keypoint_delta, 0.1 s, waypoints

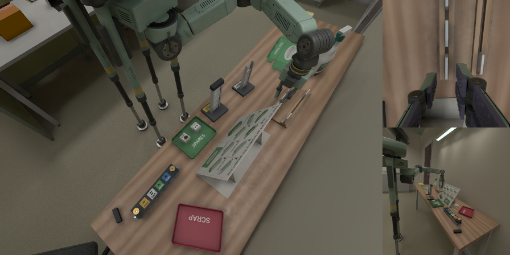R 335 620 466, -1 100 0, 74 1 -67, 25. Base. Camera 745, -5 88 47, 100 5 0

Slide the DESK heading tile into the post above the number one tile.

R499507500502501500501500499 B500500500
